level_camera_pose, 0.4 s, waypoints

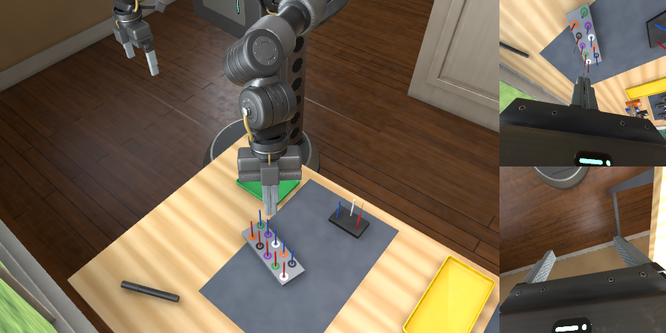R -327 618 954, 0 100 0, 68 0 -73, 110. L 6 633 462, 0 95 -31, 100 0 0, 0. Camera 812, -4 74 67, 100 5 0
R418655489500600500568500427110 L501658366500595469600500500000

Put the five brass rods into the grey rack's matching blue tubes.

L495660383500595469600500500004
